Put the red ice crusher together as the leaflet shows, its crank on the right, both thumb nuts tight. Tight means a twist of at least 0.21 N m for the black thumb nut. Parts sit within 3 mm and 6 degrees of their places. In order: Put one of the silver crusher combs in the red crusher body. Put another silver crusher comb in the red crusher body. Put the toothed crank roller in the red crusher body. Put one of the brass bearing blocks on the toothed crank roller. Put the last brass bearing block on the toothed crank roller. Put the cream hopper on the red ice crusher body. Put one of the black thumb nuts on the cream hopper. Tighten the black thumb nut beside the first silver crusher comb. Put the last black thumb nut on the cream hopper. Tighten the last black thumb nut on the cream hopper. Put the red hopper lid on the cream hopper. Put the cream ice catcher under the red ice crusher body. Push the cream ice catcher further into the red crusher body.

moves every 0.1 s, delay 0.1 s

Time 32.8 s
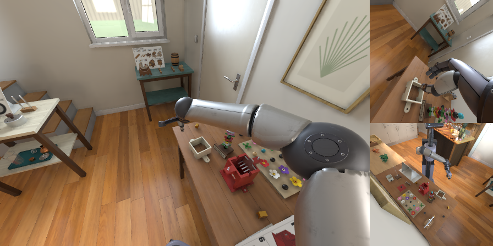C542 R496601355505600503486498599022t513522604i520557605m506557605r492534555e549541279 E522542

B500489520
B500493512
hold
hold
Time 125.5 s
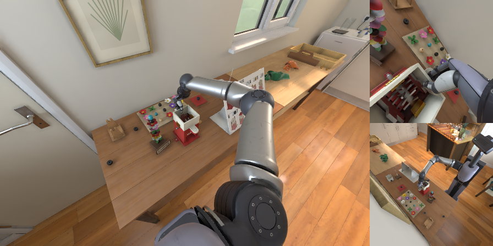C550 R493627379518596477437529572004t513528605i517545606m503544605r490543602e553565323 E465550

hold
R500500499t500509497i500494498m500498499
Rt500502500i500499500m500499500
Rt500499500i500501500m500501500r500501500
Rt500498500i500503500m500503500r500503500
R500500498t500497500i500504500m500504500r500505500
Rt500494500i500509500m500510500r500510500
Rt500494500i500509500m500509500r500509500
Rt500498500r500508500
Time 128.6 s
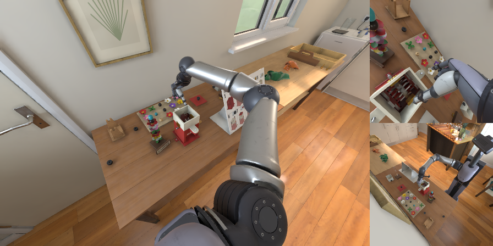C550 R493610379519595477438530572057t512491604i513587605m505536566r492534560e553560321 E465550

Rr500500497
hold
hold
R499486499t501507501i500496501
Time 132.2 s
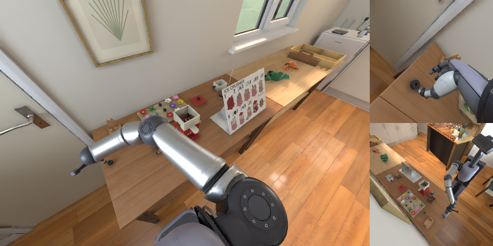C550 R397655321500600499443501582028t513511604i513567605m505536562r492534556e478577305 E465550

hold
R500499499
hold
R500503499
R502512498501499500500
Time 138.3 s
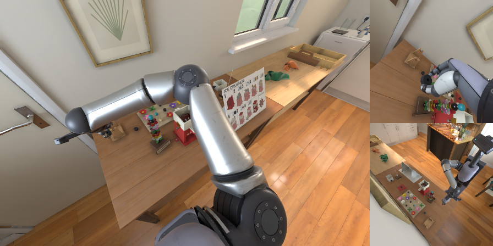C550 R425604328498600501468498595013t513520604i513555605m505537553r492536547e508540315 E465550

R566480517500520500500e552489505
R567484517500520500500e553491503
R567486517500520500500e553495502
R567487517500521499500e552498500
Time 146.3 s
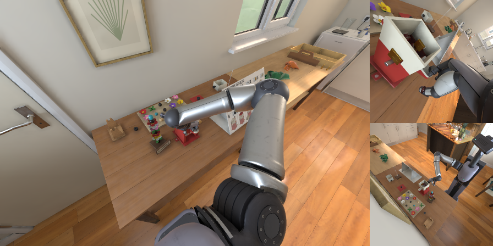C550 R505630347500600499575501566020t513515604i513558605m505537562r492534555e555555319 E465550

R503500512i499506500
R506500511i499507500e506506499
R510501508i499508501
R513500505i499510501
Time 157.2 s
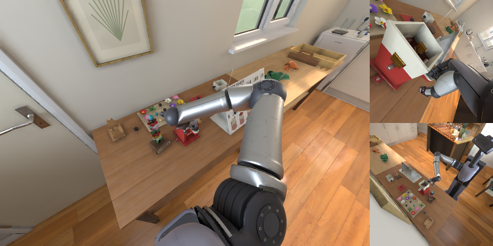C550 R505631350500600500575501566022t513515604i514563606m505537562r492534555e555555320 E465550

R507500505
R508500504i498508499
R508500502i498506499
R508499500
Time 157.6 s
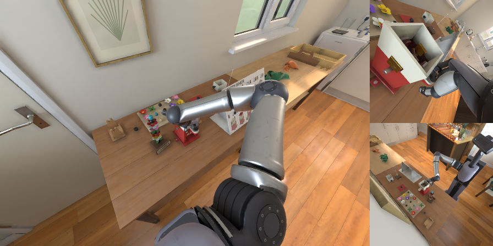C550 R507631351499600500575501566025t513515604i514568605m505537562r492534555e556556319 E465550

R508499499i498502500
R508499498i498500500
R508499496i498498500
R507499495i498497500
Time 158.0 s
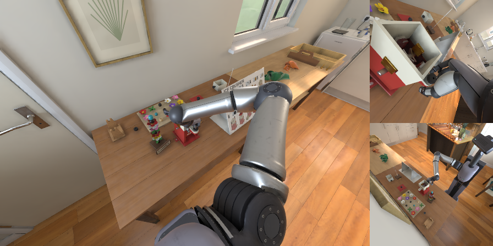C550 R509631351499600500575501566025t513515604i512569605m505537562r492534555e559557318 E465550

R507499494i499496500
R506499493i499495501
R504499491i500494500
R503500490i500493500
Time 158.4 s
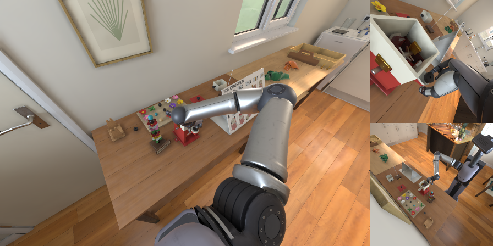C550 R511631349500600500575501566025t513515604i511569606m505537562r492534555e561557317 E465550

R502500490i500492500
R500500490i501491500
R498499491i501491499
R497499491i501490499
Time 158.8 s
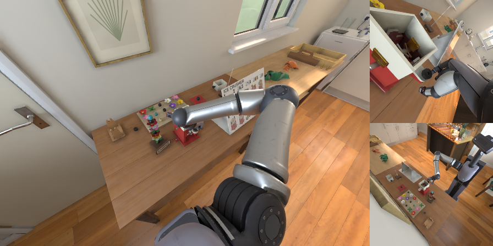C550 R512631347500600500575500566025t513515604i511568606m505537562r492534555e561558317 E465550

R495499492i502490499
R493499492i502490499
R492499493i502490499
R491499495i502490499
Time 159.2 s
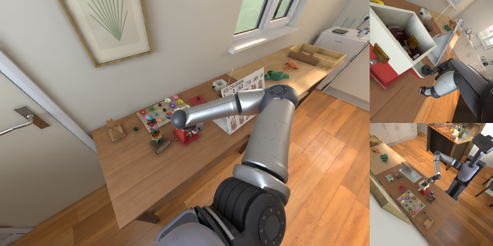C550 R511631345500600499575501566023t513515604i511564605m505537562r492534555e560557317 E465550

R490499497i502491499e494500503
R490499498i501498500e493500503
R490500499i501500500
R491500500i501504500
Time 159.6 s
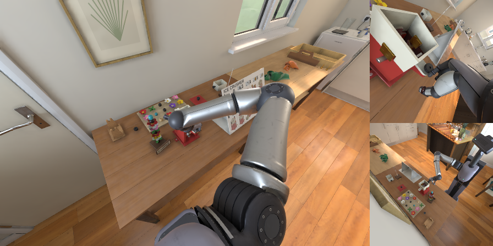C550 R508631344500600500575500566019t513515604i513557605m505537562r492534555e558556318 E465550

R492500502i500505500
R493500503i500505501
R493500505i500506501
R494500506i500506501
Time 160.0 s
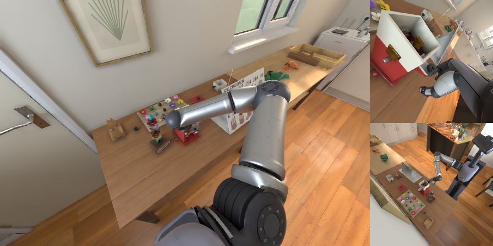C550 R506631345500600500575501566020t513515604i513559605m505537562r492534555e556556320 E465550

R495500507i500507501
R497500508
R499500508i500508500
R500500508i500508500
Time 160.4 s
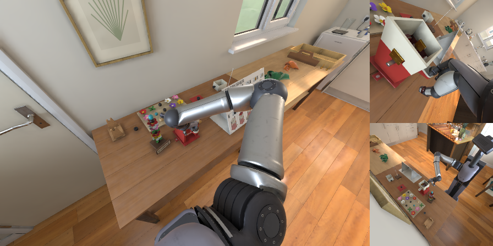C550 R505631347500600500575501566021t513515604i513560605m505537562r492534555e555555320 E465550

R502500508
R503500507i499509501
R505500506
R506500505i499509500
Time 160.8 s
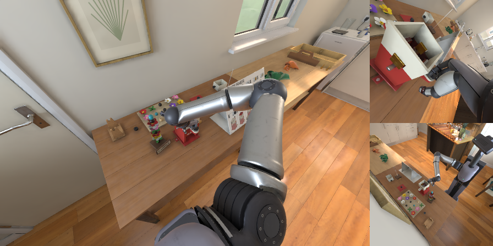C550 R505631350499600500575501566022t513515604i514562605m505537562r492534555e555555320 E465550

R508500504i499509500
R508500503i498508500
R509500501i498506500
R509500500i498504500
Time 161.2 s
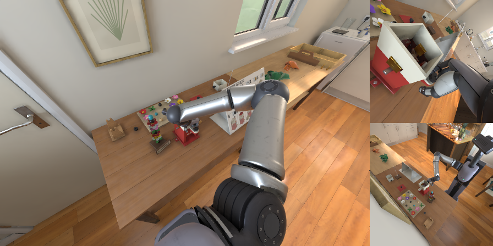C550 R507631351499600500575501566025t513515604i513568606m505537562r492534555e557556319 E465550

R509500499i498502500
R508500497i498500500
R507499495i498497500
R506499495i499496499
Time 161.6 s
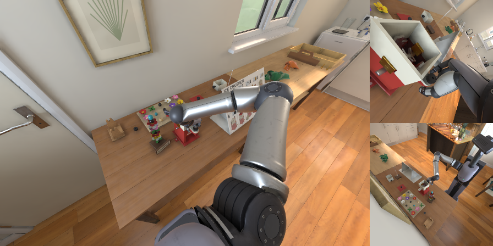C550 R509631351499600500575501566026t513515604i512570606m505537562r492534555e559556318 E465550

R505499494i500495499
R505499493i500494499
R504499491i500493500
R503499490i500492500
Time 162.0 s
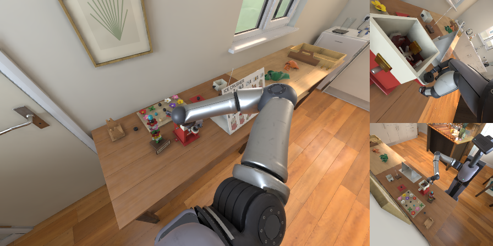C550 R511631349500600500575501566025t513515604i512569605m505537562r492534555e561557317 E465550

R501499490i500491500
R499499489i501490499
R497499490i501490499
R496499491i501489499
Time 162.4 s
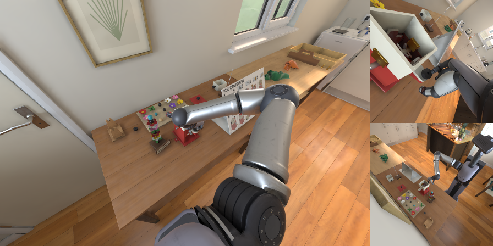C550 R512631347500600500575500566025t513515604i512568605m505537562r492534555e561557317 E465550

R494499491i501488499
R493499491i502487499
R491499492e495502503
R490499495i503488499
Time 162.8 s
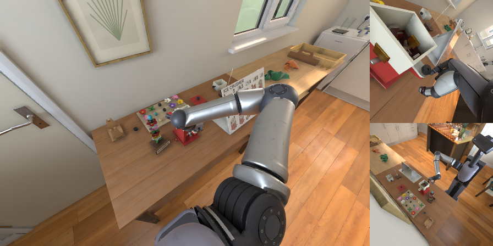C550 R511631345500600499575500566023t513515604i511564605m505537562r492534555e560557318 E465550

R490499498
R490500499i502495499
R491500500i501500500
R492500501i499507501
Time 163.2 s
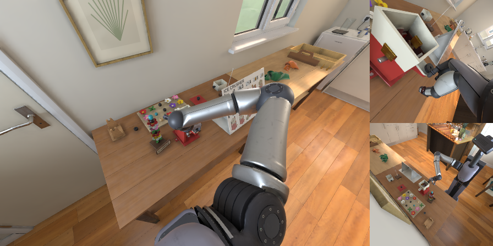C550 R508631344500600500575500566018t513515604i514555604m505537562r492534555e558557318 E465550

R493499502i498508501
R493499503i498509501
R493499505i499509501
R495500506i500509501
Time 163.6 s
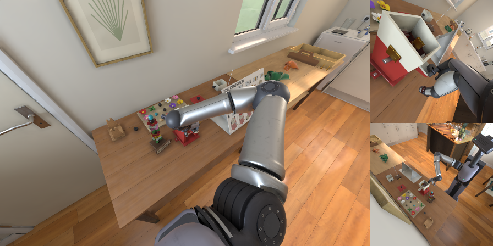C550 R506631345500600500575501566020t513515604i512560605m505537562r492534555e556556320 E465550

R496500507
R498500507i500508500
R499500508i500509500
R501501509
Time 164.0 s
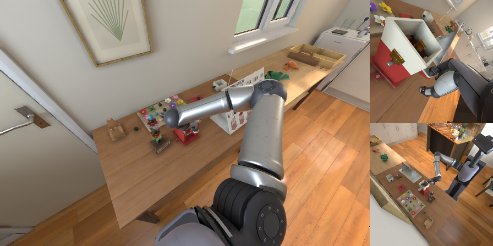C550 R505631347500600500575501566021t513515604i513561605m505537562r492534555e555555320 E465550

R502501509i500510500
R504501507i499510500
R506500506
R507500505i498511501
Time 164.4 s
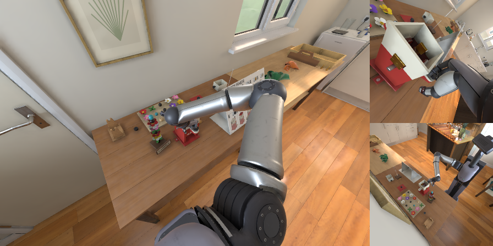C550 R505631350499600500575501566022t513515604i514562605m505537562r492534555e555555320 E465550

R509500504
R509500502
R510500501
R511500500
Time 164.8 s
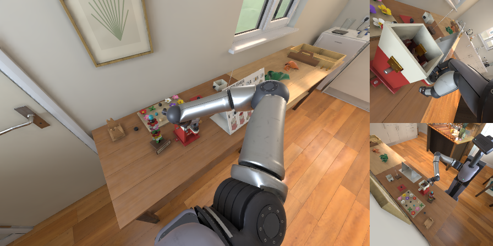C550 R507631351499600500575501566021t513515604i514561606m505537562r492534555e557556319 E465550

R512500499i497511500
R512500497
R500499498500500500500i496513499
Ri496514499
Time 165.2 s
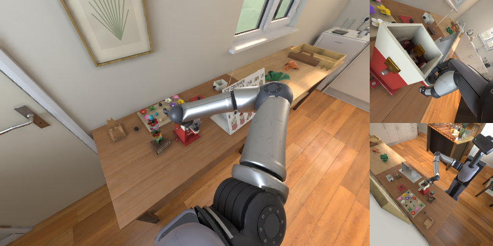C550 R508631351499600500574501567022t513515604i514562605m505537562r492534555e559556318 E465550

Ri495515499
hold
Ri497505499
Ri500496500
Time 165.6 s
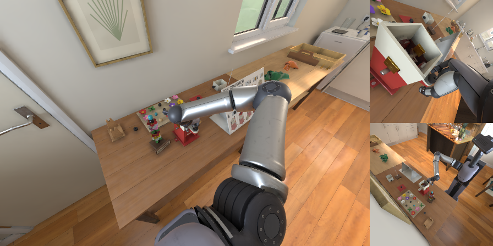C550 R507631351499600500574501567028t513515604i510575605m505537562r492534555e557556319 E465550

Ri502491501
Ri502489501
Ri502488500
Ri502489500
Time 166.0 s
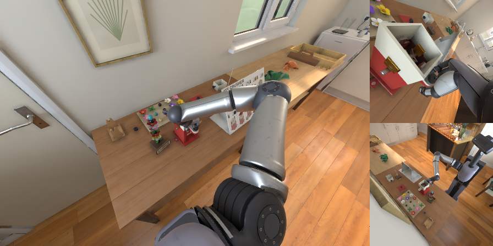C550 R507631351499600500575501567025t513515604i512569606m505537562r492534555e557556319 E465550

Ri501489499
Ri501489499
Ri501489499
R500499498i501489499
R502500497500501499500i501488499
R504500497
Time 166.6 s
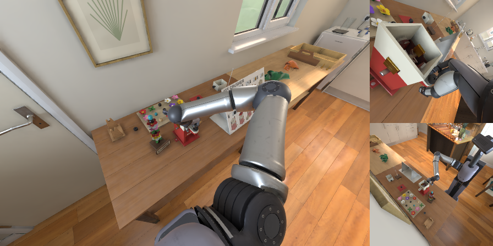C550 R508631351499600500575501567023t513515604i514565606m505537562r492534555e557556318 E465550

R505500496i500489498
R506500495
R506500493i499491498
R507500491
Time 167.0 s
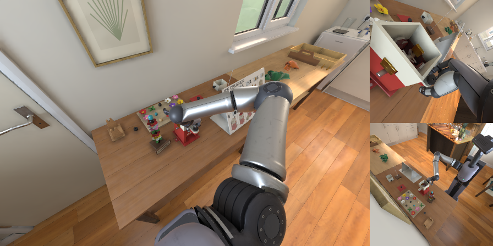C550 R510631351500600500575500566021t513515604i514562605m505537562r492534555e559556317 E465550

R506499489
R500498497500500500500i498493499
R500499498
Ri497493499
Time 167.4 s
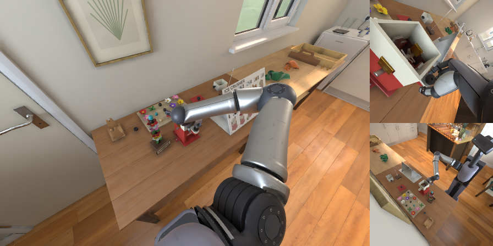C550 R510631351499600501574500567022t513515604i514562605m505537562r492534555e560556317 E465550

hold
Ri498494499
Ri498495499
hold
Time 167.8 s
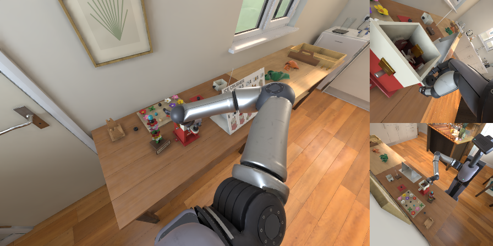C550 R510631352499600501574500567021t513515604i513562605m505537562r492534555e559556317 E465550

R503495496499501499500i498496499
R503487496499500499500
R505484495499496499500
R507487495500492499500i499497499
R508493496500489499500i499500500
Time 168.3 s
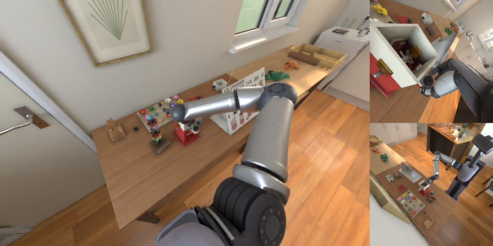C550 R511628351500600500573500568020t513515604i512559605m505537562r492534555e562556316 E465550

R508499499500488499500i500504500
R507505500499489500500
R505514499499491500500i501503500
R503515498
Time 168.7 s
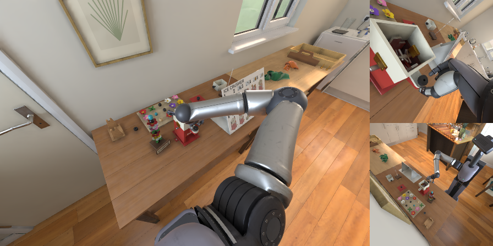C550 R513628351501600499563500577022t513515604i512562605m505537562r492534555e567559314 E465550

R501512498
hold
hold
hold
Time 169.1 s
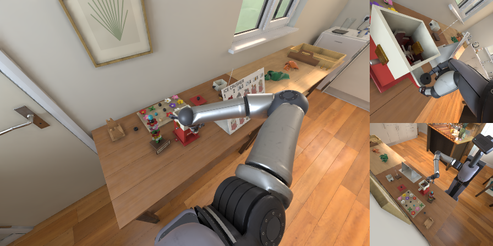C550 R514632351501600499561501579022t513515604i513563605m505537562r492534555e567560314 E465550

Rt500501500
Rt500505500i500496500
hold
Rt500505500
Rt500504500i500497500
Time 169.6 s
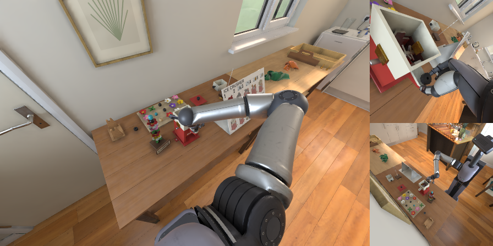C550 R514632351501600499561501579016t513520604i513560605m505537562r492534555e567560314 E465550

Rt500504500i500497500
Rt500504500
Rt500501500i500501500
Rt501516495i502485496m500500499r500500499
Rt503529487i504472488m500500497r500500497
Rt505537480i506464481
